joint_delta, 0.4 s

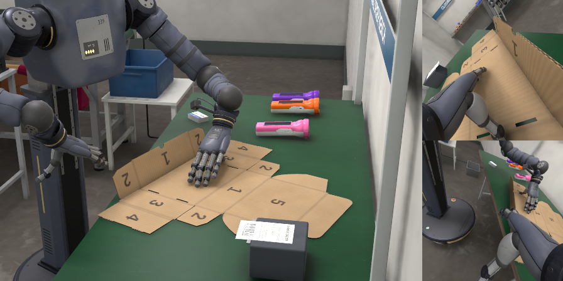R joints 44 85 -65 117 114 -62 -61, 323 -304 833, -20 -2 -98, 12 99 -4, 96, tips 16 -36 106, 21 130 107, 4 130 109, -13 131 104, -30 123 85. L joints 37 26 -49 92 66 -67 -38, 500 39 756, 3 -2 -100, -18 98 -2, 96, tips 16 38 104, 25 -139 102, 0 -147 108, -17 -132 110, -36 -120 88. Torso joints 646. Base. Camera 1453 -1186 1478, -57 74 -37, 79 61 -1

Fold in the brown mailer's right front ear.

R452487465539320662590500t500500500i500500500r500499500l499502498 L496492492469501504484500t499498502i500500500m514501501r505500499l500500500 T499
